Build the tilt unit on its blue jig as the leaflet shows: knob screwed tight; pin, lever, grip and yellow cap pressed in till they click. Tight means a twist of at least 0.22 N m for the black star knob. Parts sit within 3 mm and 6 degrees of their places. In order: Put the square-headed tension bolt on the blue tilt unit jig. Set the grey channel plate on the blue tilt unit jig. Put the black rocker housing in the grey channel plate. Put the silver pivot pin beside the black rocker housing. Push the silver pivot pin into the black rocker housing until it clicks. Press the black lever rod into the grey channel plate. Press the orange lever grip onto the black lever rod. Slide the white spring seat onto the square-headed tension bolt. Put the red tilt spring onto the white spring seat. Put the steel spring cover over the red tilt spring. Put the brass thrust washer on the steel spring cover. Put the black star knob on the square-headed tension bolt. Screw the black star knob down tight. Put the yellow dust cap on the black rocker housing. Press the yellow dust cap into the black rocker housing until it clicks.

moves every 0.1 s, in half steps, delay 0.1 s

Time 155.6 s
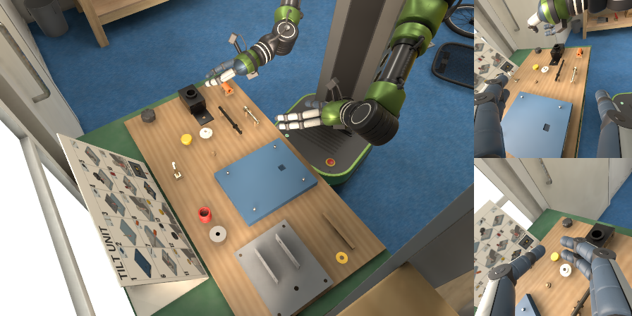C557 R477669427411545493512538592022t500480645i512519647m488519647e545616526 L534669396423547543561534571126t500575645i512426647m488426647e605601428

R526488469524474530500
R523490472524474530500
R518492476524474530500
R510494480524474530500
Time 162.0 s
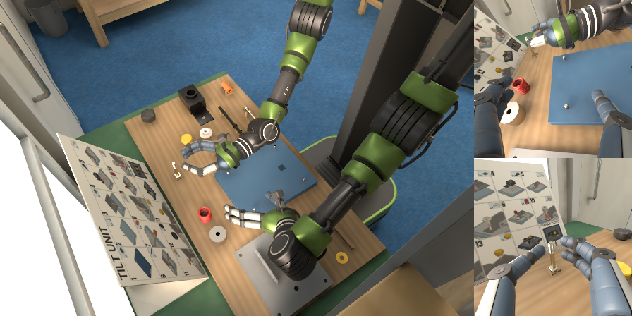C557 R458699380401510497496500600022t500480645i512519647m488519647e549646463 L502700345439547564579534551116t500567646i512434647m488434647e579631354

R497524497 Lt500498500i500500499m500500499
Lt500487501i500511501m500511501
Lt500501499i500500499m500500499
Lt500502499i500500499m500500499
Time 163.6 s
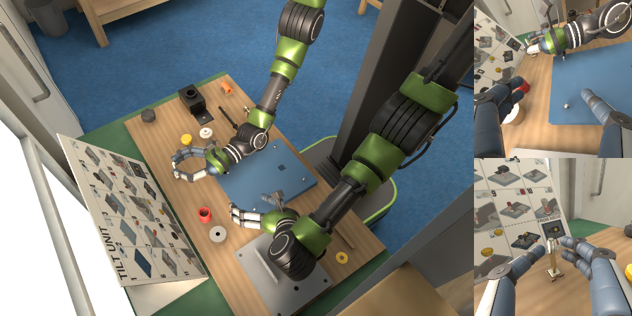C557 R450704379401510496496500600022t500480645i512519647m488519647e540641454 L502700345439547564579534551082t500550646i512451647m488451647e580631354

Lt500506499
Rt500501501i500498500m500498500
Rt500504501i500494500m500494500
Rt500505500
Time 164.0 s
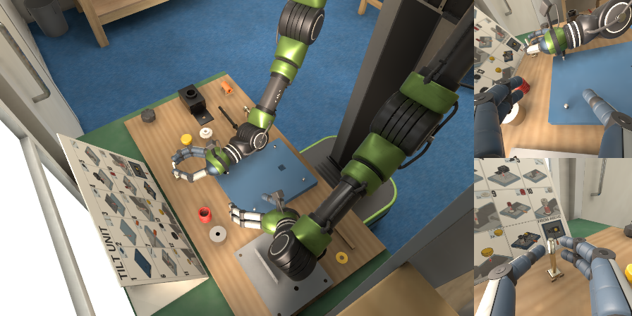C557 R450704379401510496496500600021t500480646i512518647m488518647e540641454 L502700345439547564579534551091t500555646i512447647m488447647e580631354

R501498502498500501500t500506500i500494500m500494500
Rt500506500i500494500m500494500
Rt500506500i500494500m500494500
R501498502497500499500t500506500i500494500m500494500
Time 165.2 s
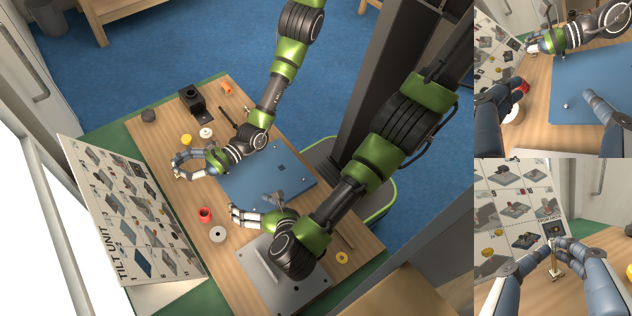C557 R450704379401511496496500600004t500489645i512510647m488510647e540641453 L502700345439547564579534551091t500555645i512447647m488447647e580631354

R501480502
R503478501
R503482501
hold
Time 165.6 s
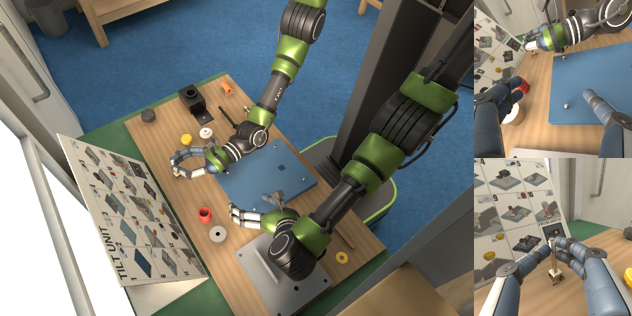C557 R450702379401511496496500600004t500489645i512510647m488510647e542643456 L502700345439547564579534551091t500555645i512447647m488447647e580631354

hold
hold
R501494504 L503496501
R501484504e497486499 L503484503e497484497
R501468504e497466497 L503468503e497466497
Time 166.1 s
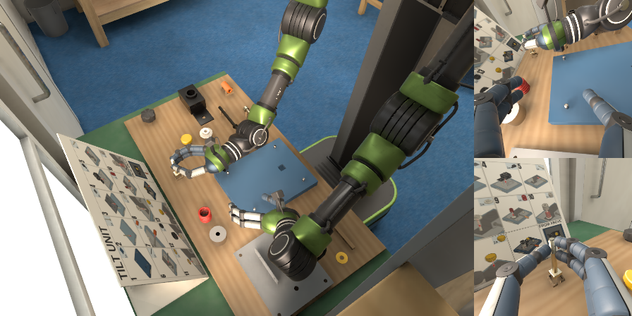C557 R450701379401511496496500600004t500489645i512510647m488510647e543643457 L502700345439547564579534551091t500555645i512447647m488447647e580631354

R501448502e497452497 L501448504e497452499
R503438501e501448502 L501438504e500448500
R503436501e501450504 L501436504e500448500
R503442501e499448498 L501444502e497446497
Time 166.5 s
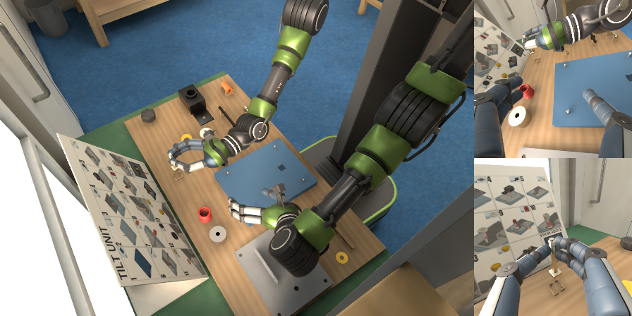C557 R450692379401511496496500600004t500489645i512510647m488510647e543637458 L502691345439547564579534551091t500555645i512447647m488447647e580625355

R501458502e492444488 L501458502e491440490
Re489460487 Le491458490
hold
hold
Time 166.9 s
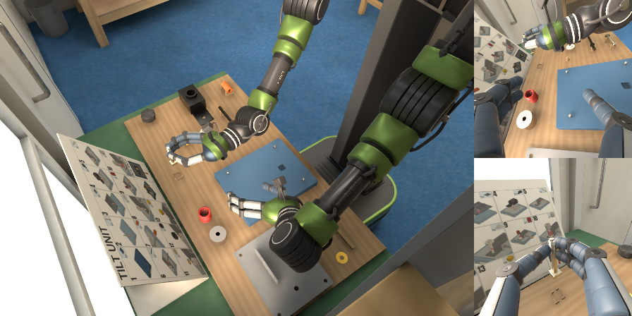C557 R450686379401511496496500600004t500489645i512510647m488510647e543628457 L502685345439547564579534551091t500555645i512447647m488447647e580616354

hold
L503496503
hold
R509498503
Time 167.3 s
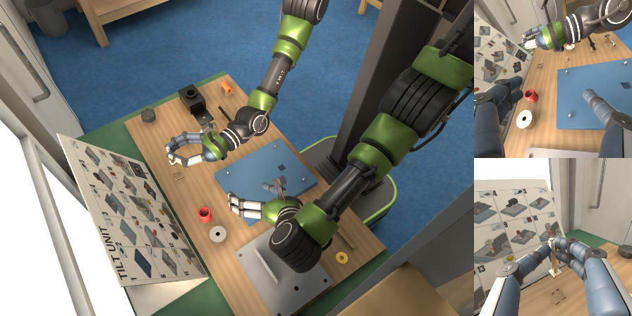C557 R450686379401511496496500600004t500489645i512510647m488510647e543628457 L502685345439547564579534551091t500555645i512447647m488447647e580616355

R526498504499500498500
R551500503499500496500
R583502503498500494500
R611504505498500494500t500508497
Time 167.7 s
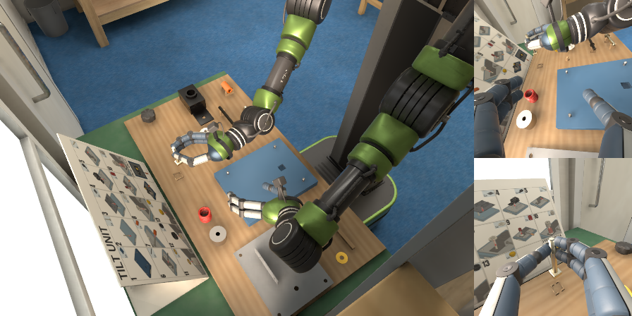C557 R455686379401512496496500600004t500489645i512510647m488510647e545629459 L502685345439547564579534551091t500555645i512447647m488447647e580616355

R628504506498500494500
R634506506498500494500
R636506506498500494500
R636508506498502494500
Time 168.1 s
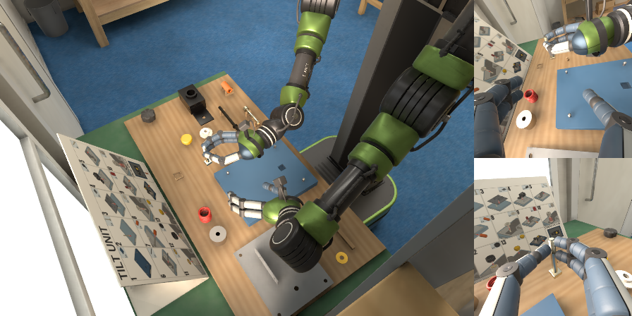C557 R477688380401516495496501600004t500489645i512510647m488510647e555633468 L502685345439547564579534551091t500555645i512447647m488447647e580616355

R636510506498502494500
R638510505498500494500
R638512505498500494500
R634514506498500494500
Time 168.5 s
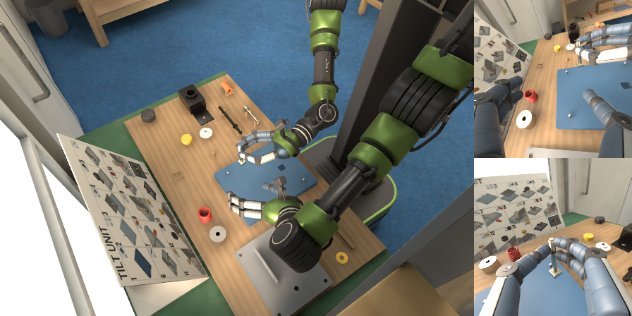C557 R501689380402520495496503600004t500489645i512510647m488510647e560634474 L502685345439547564579534551091t500555645i512447647m488447647e580616354

R625518505498502494500
R610522503498502494500
R582526501
R553524502499500496500
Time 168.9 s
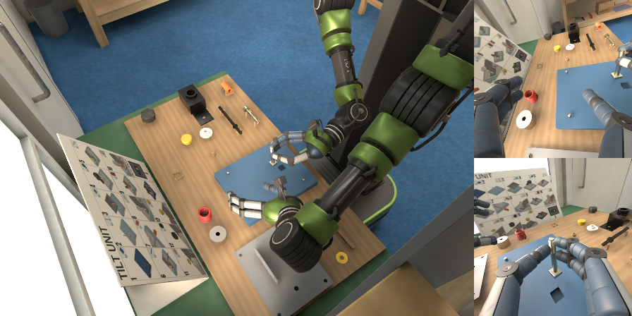C557 R522693381403523496496503600004t500489645i512510647m488510647e564634473 L502685345439547564579534551091t500555645i512447647m488447647e580616354

R526516502
hold
hold
hold
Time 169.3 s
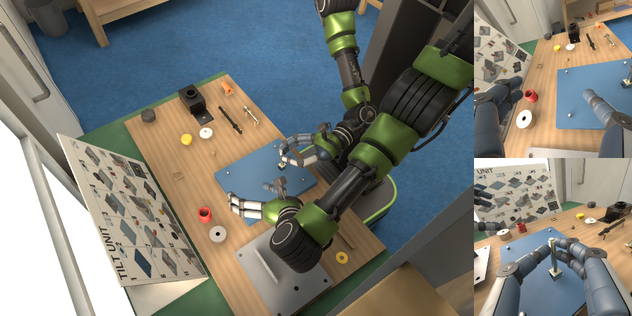C557 R527696381403524495496504600004t500489645i512510647m488510647e565633471 L502685345439547564579534551091t500555645i512447647m488447647e580616354

R500502500499506498500
R500504500499510498500
R501506497499512498500
R502506499
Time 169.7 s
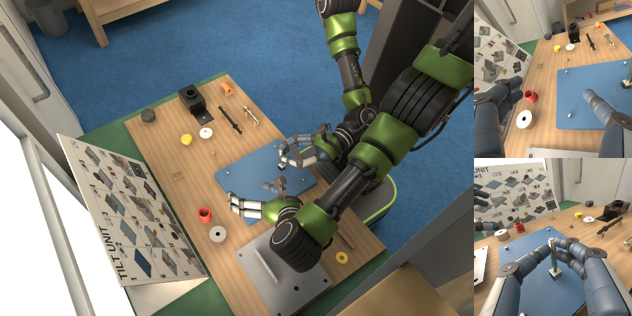C557 R527697381403525499500504600004t500489645i512510647m488510647e566633469 L502685345439547564579534551091t500555645i512447647m488447647e580616354

R502504499499506498500
R501504502
R499502504
R497502505
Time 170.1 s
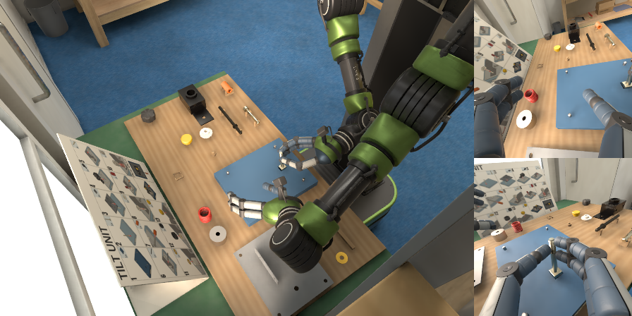C557 R527698381403526502503504600004t500489645i512510647m488510647e567632465 L502685345439547564579534551091t500555645i512447647m488447647e580616354

hold
R497500503
R497500503
R497500503
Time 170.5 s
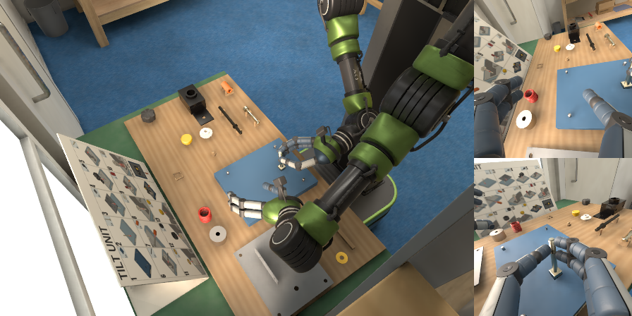C557 R527698381403526502503504600004t500489645i512510647m488510647e566632465 L502685345439547564579534551091t500555645i512447647m488447647e580616354

R499502503
R501504502
hold
hold
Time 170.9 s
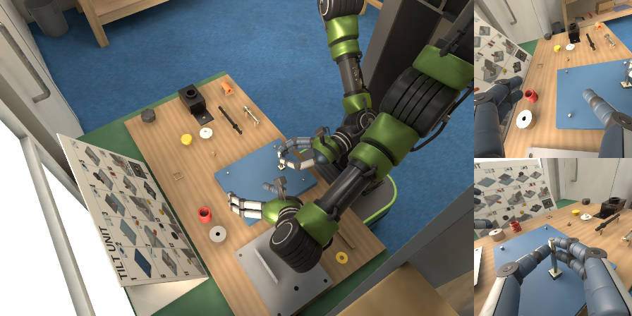C557 R526699381403526502503504600004t500489645i512510647m488510647e566632465 L502685345439547564579534551091t500555645i512447647m488447647e580616354

hold
R503500501501500504500
R504502501501500510500
R506504500502500512500
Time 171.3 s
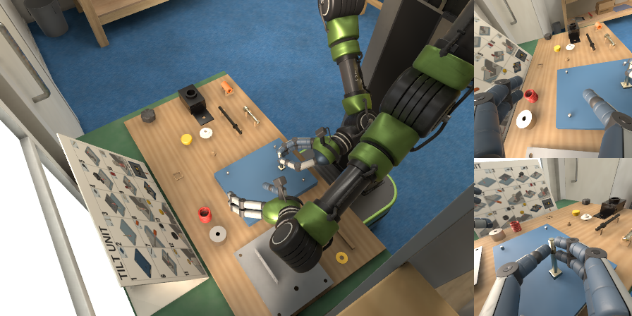C557 R526699381403525502503503600004t500489645i512510647m488510647e567632464 L502685345439547564579534551091t500555645i512447647m488447647e580616354

R508504500502502514500
R508504500502502514500
R508504500504502513500
R507504502504502511500
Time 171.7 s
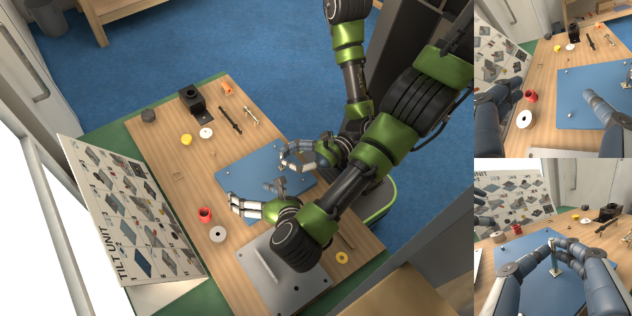C557 R528700381401517503504502600004t500489645i512510647m488510647e569630456 L502685345439547564579534551091t500555645i512447647m488447647e580616354

R507502502503500510500
Ri500491496
hold
hold
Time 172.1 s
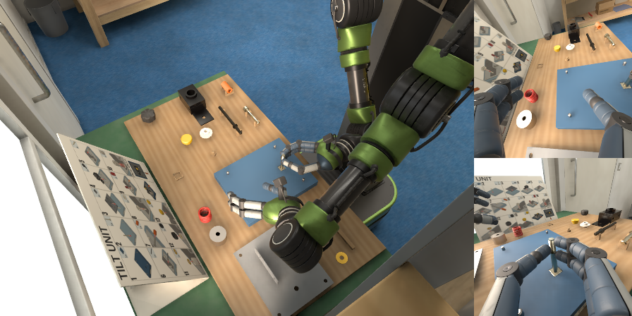C557 R529700381401511504504501600004t500489645i512510647m488510647e572626447 L502685345439547564579534551091t500555645i512447647m488447647e580616354

hold
hold
hold
R501498502498500501500t500504499i500496499m500496499 L501498502493498498500
Rt500500499i500499500m500499500 L501498502486494496500
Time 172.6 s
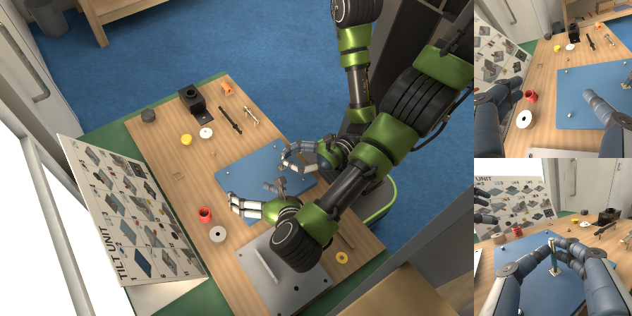C557 R529700381401511504504501600004t500489645i512510647m488510647e572626447 L502685345439547564579534551091t500555645i512447647m488447647e580616354

Rt500499500i500502500m500502500 L503498501475490493500
R503498503t500497500i500503500m500503500 L506496498465488490500
R520496502t500496500i500504500m500504500 L510498493461486489500
R538494501499502498500t500493500i500507500m500507500 L512500486458484488500
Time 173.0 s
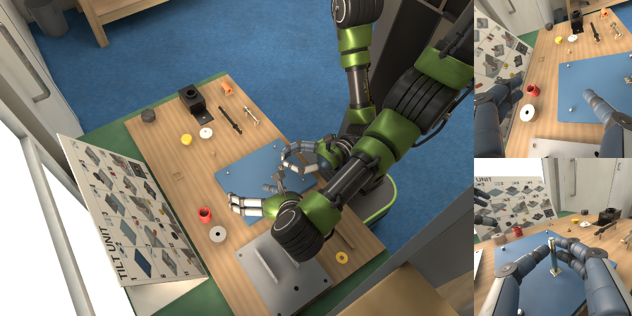C557 R529700381401511504504501600008t500487646i512512647m488512647e572625446 L503685344438557555578537550091t500555645i512447647m488447647e585622361

R544492499497506490500 L516504476458482488500
R537492499492512482500 L519506467457480488500
R526492502488518474500 L524510457458480486500
R520492502484522467500 L529514445459480483500
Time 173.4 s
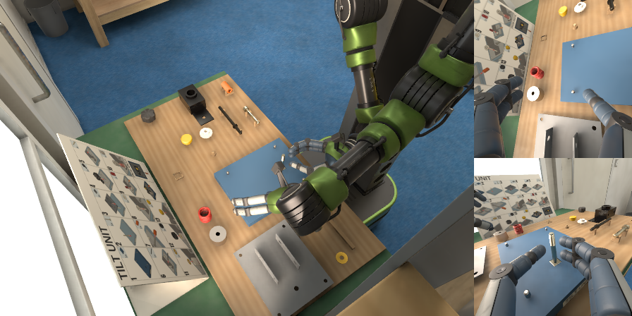C557 R535700380402516506507503600021t500480646i512518647m488518647e574626448 L505686340439573532577543547091t500555645i512447647m488447647e591627369

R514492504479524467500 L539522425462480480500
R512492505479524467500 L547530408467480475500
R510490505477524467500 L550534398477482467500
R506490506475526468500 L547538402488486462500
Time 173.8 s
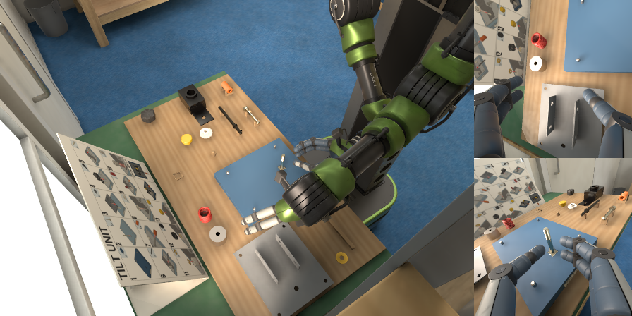C557 R538699381408536517522511597022t500480646i512519647m488518647e572628454 L512690327446584507576545546091t500555645i512447647m488447647e594628371

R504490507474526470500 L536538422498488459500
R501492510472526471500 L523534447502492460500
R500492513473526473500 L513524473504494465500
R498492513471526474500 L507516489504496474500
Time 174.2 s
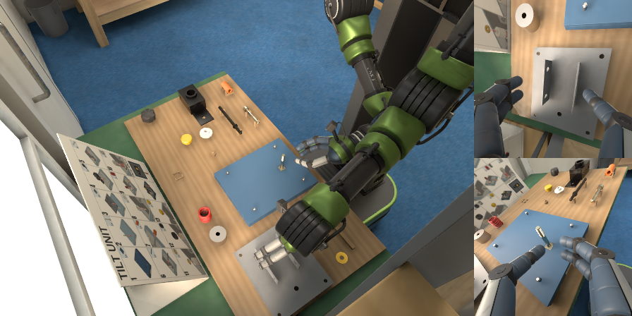C557 R539698382420556523539519590022t500480646i512519647m488519647e570630459 L519698312467594501581528551091t500555645i512447647m488447647e585622360

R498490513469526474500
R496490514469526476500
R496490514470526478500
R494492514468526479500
